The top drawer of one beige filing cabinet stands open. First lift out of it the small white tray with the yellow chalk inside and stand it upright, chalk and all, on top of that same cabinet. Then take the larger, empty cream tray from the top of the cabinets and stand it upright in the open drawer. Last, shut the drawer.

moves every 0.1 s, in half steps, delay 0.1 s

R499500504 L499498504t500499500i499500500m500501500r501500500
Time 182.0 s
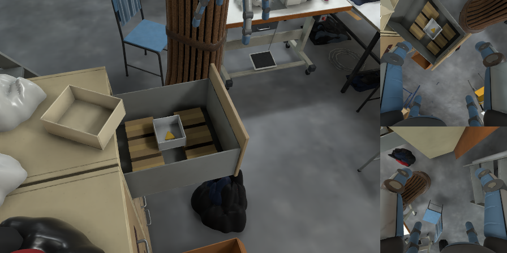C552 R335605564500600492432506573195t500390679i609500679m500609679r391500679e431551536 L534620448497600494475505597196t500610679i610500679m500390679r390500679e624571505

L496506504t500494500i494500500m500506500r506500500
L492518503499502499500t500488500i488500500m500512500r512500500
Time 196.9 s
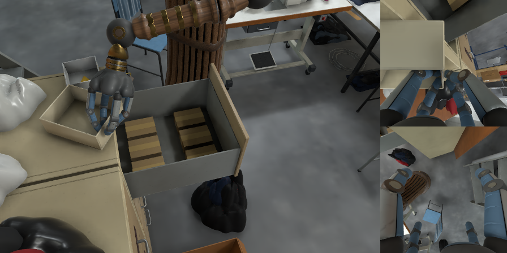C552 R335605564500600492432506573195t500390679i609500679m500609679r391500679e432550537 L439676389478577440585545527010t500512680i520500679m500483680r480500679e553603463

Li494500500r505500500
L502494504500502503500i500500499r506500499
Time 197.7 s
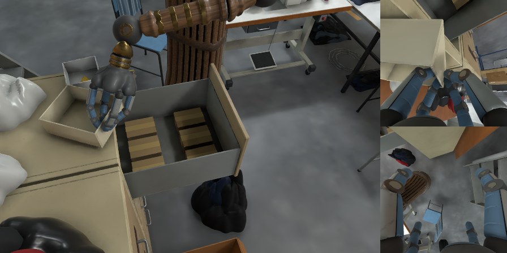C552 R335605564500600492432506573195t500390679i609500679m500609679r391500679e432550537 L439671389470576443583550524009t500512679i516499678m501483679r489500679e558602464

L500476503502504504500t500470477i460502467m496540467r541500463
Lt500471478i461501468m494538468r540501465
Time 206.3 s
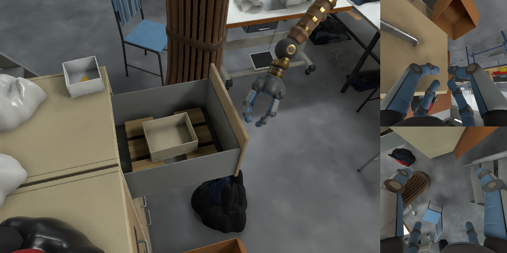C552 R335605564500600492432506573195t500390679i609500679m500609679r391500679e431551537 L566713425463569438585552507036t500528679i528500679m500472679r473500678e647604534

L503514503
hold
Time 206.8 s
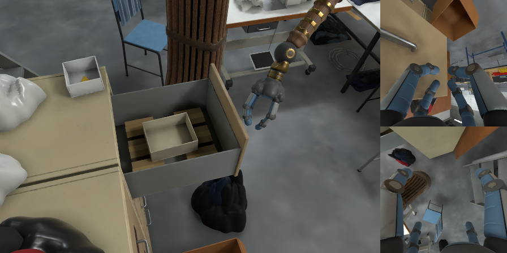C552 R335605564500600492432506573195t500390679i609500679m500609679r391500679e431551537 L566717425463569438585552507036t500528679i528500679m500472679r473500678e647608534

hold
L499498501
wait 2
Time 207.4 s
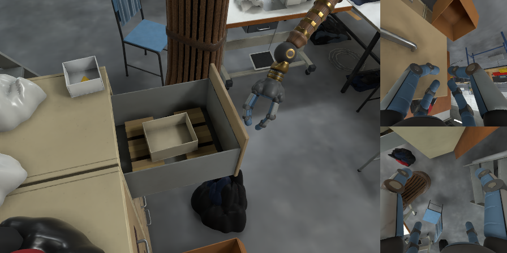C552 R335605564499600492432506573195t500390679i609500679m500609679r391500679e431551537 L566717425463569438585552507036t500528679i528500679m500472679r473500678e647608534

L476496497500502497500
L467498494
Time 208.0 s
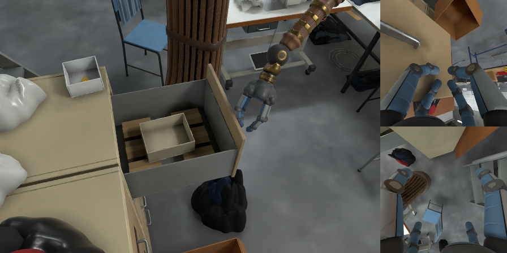C552 R335605564499600492432506573195t500390679i609500679m500609679r391500679e431551537 L558717422462570439586551505030t500528679i528500679m499478676r473500678e644608527

L406498478499512499500m502491503
L397498478500514497500m502490504
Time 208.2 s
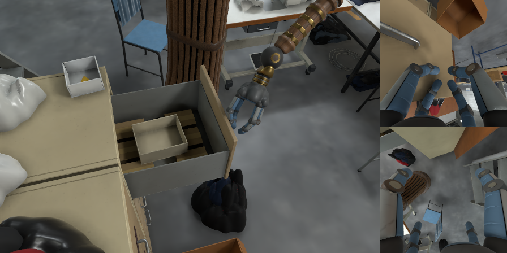C552 R335605564499600492432506573195t500390679i609500679m500609679r391500679e431551537 L547717419459569441586551500030t500528679i528500679m499478676r473500678e641609521

L395498478501514499500m503489504
L395496478500514500500m503489504
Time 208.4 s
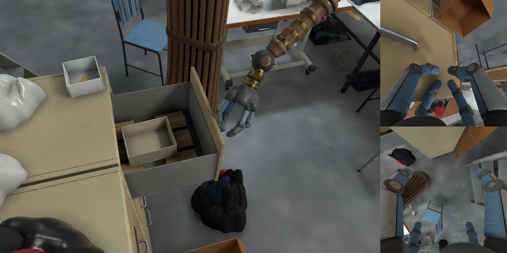C552 R335605564499600492432506573195t500390679i609500679m500609679r391500679e431551537 L536718416456570443586551496031t500528679i528500679m498477677r473500678e636609513

L396496479499514499500m504489504
L397496481499514499500m503490503
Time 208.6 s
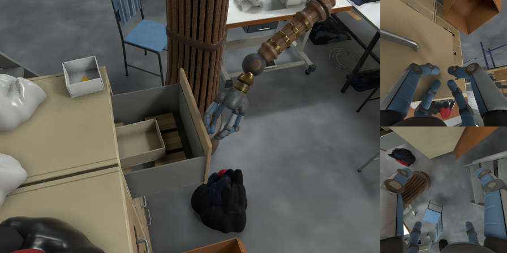C552 R335605564499600492432506573195t500390679i609500679m500609679r391500679e431550537 L525718413453570446586551492034t500528679i528500679m499474678r473500678e630609505

L399496479500514500500m503491503
L397496478500514500500
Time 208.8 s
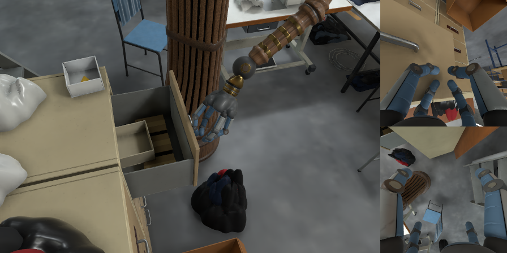C552 R335605564499600492432506573195t500390679i609500679m500609679r391500679e431550537 L515718411451570448585551487037t500528679i528500679m501472679r473500678e623610497

L396496477499514499500
L393498477499514499500m501493502
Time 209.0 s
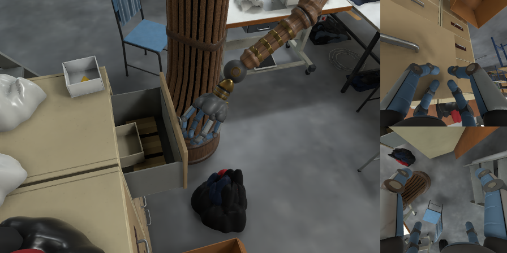C552 R335605564499600492432506573195t500390679i609500679m500609679r391500679e431550537 L504718408448570451585551483037t500528679i528500679m501471679r473500678e616609490

L393498477500514500500
L396496479500512500500m501494502
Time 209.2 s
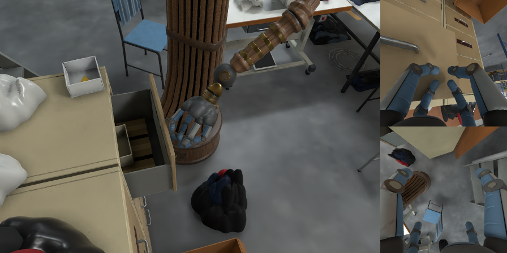C552 R335605564499600492432506573195t500390679i609500679m500609679r391500679e431550537 L496718405446570453584551480037t500528679i528500679m501471679r473500678e607608483

L400496481499512499500
L409496480499512499500
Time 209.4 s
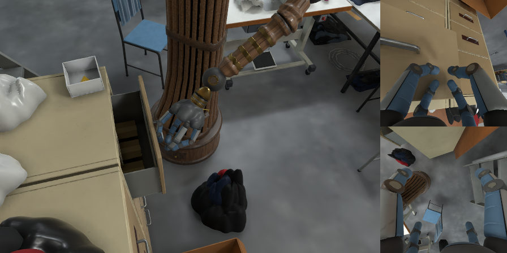C552 R335605564499600492432506573195t500390679i609500679m500609679r391500679e431550537 L482718402443570456582551475038t500528679i528500679m501471680r473500678e597607477

L414496480500512500500m500495501
L422496484500510500500m500496501
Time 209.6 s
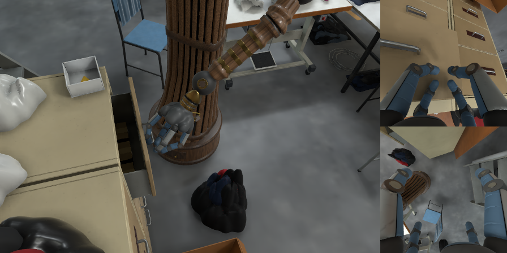C552 R335605564499600492432506573195t500390679i609500679m500609679r391500679e431550537 L472718399441570459581551471038t500528679i528500679m501470680r473500678e588605472

L430496487499508499500m499496501
L439496489499508499500m499497501
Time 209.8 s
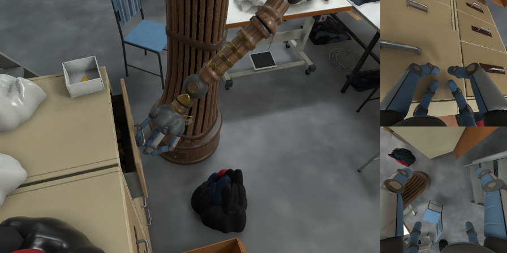C552 R335605564499600492432506573195t500390679i609500679m500609679r391500679e432550537 L464718397440570461580551468038t500528679i528500679m501470680r473500678e578603468

L447496492499506499500
L456496492500506500500
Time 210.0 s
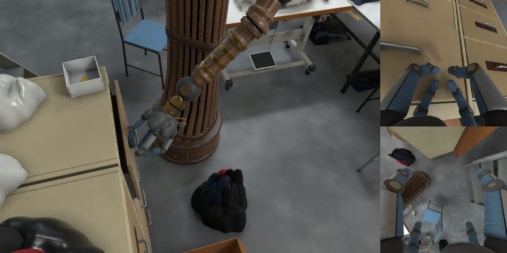C552 R335605564499600492432506573195t500390679i609500679m500609679r391500679e432550537 L458718396439570463579551465037t500528679i528500679m500471679r473500678e571601466

L464496494500504500500m500497501
L473496497499502499500m500499500
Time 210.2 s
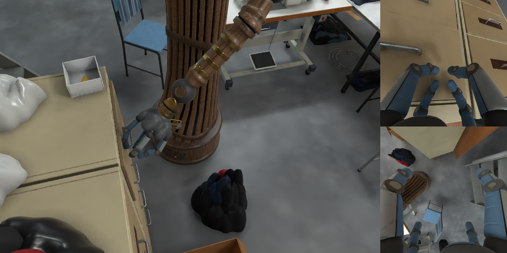C552 R335605564499600492432506573195t500390679i609500679m500609679r391500679e432550537 L453718394438570464578551464039t500528679i528500679m500469680r473500678e564600465

L483500501m500503499
L490498502m499502499
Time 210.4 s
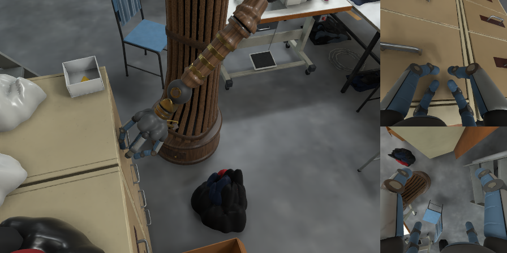C552 R335605564500600492432506573195t500390679i609500679m500609679r391500679e432550537 L451718394438570465578551463037t500528679i528500679m501472679r473500678e561599464

hold
L496500502
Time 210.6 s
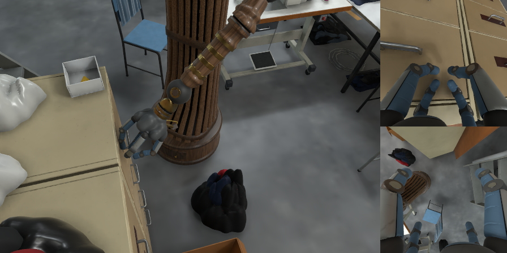C552 R335605564499600492432506573195t500390679i609500679m500609679r391500679e432550537 L451717394438570465578551463035t500528679i528500679m502474678r473500678e560599464

Lm497498501
L499500501t500503500i503500500m497494501r496500500
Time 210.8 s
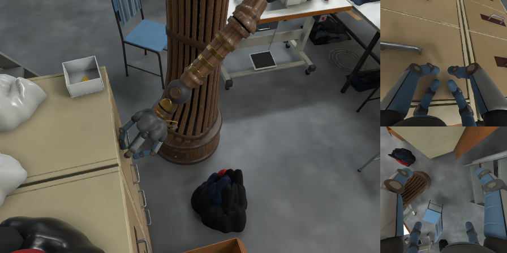C552 R335605564499600492432506573195t500390679i609500679m500609679r391500679e432550537 L451718394438570465578551463034t500528679i528500679m502475678r473500678e560599464

L509498505t500509500i508500500m497486502r491500500
L523498511t500514500i514500500m496478501r486500500
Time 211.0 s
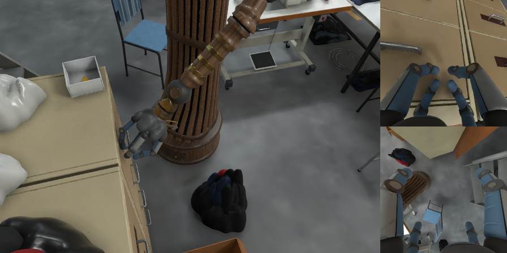C552 R335605564500600492432506573195t500390679i609500679m500609679r391500679e432550537 L451718394438570465578551463034t500528679i528500679m502475678r472500678e560599464

L544492517500500500500t500516500i517500500m498472500r483500500
L563488523t500517500i519500501m500476500r481500501
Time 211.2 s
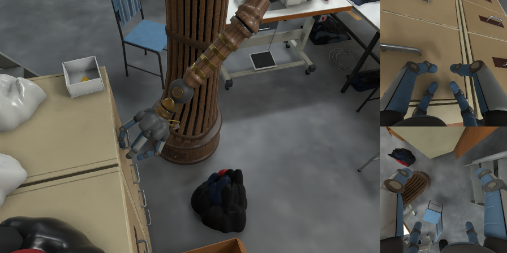C552 R334605564500600492432506573195t500390679i609500679m500609679r391500679e432550537 L454717395438570465578551463060t500539679i537500678m498460679r463500678e562599464

L577480528t500517500i519500500m501484500r481500500
L585474532t500518500i519500500m502488500r481500500
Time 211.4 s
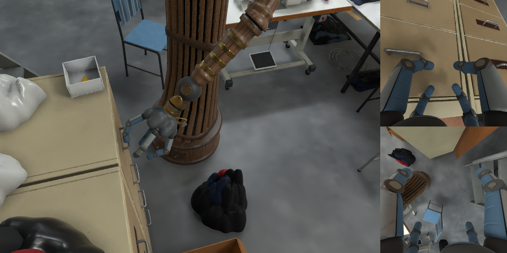C552 R335605564500600492432506573195t500390679i609500679m500609679r391500679e432550537 L461716397438570465578551463086t500550679i549500679m499445679r451500679e570598466

L586468534t500517500i518500500m501487500r482500500
L578466534m501490500
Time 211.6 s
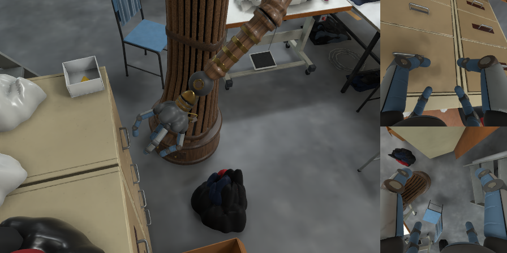C552 R335605564500600492432506573195t500390679i609500679m500609679r391500679e432550537 L471713400438570464578551463103t500561679i560500679m500438679r440500679e579596469

L565468530t500506500
L553474525
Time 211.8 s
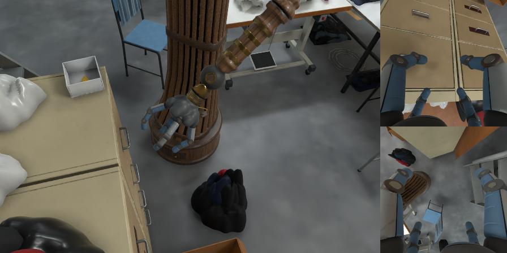C552 R335605564499600492432506573195t500390679i609500679m500609679r391500679e432550537 L478710403438570464578551463116t500568679i567500679m500432679r433500679e588592472

L537480519
L526486513
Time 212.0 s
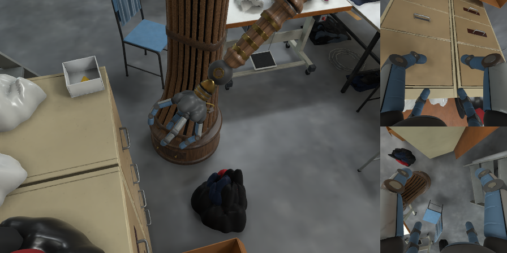C552 R335605565500600492432506573195t500390679i609500679m500609679r391500679e432550537 L485707406438570464578551463119t500569679i569500679m500431679r431500679e593588475

L513492509
L504496504
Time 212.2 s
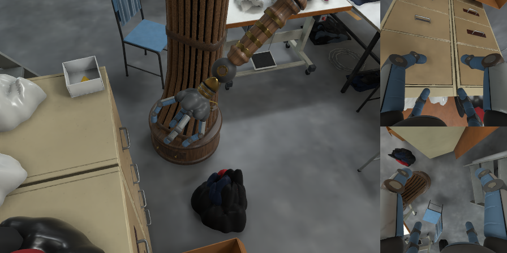C552 R335605564500600492432506573195t500390679i609500679m500609679r391500679e432550537 L487706407438570465578551463120t500569679i569500679m500430679r431500679e595587477

hold
hold
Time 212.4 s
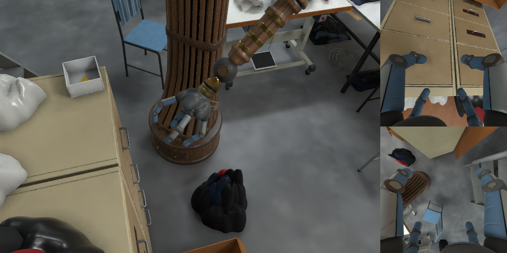C552 R335605564500600492432506573195t500390679i609500679m500609679r391500679e432550537 L488705407438570465578551463120t500569679i569500679m500430679r431500679e595586477

hold
hold
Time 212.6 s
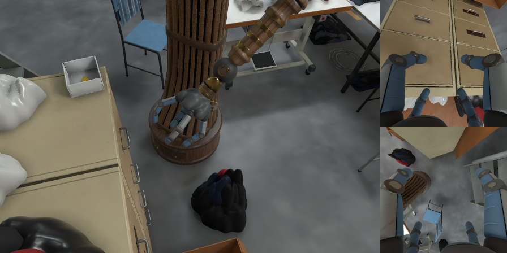C552 R335605564499600492432506573195t500390679i609500679m500609679r391500679e432550537 L488706407438570465578551463120t500569679i569500679m500430679r431500679e595586477

hold
hold
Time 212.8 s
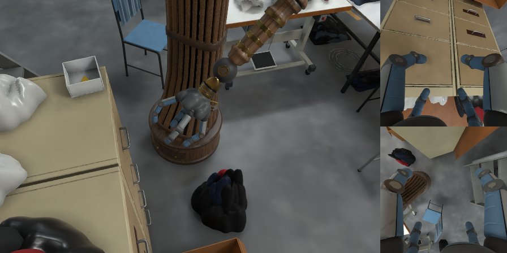C552 R335605564500600492432506573195t500390679i609500679m500609679r391500679e432550537 L488705407438570465578551463120t500569679i569500679m500430679r431500679e595586477

hold
hold
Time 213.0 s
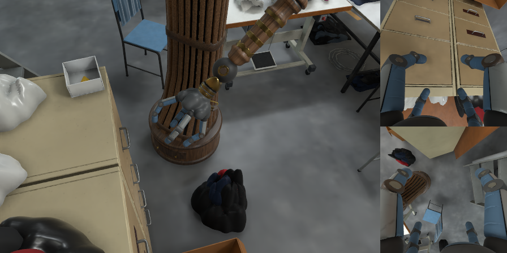C552 R335605564500600492432506573195t500390679i609500679m500609679r391500679e432550537 L488705407438570465578551463120t500569679i569500679m500430679r431500679e595586477

hold
hold
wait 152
done
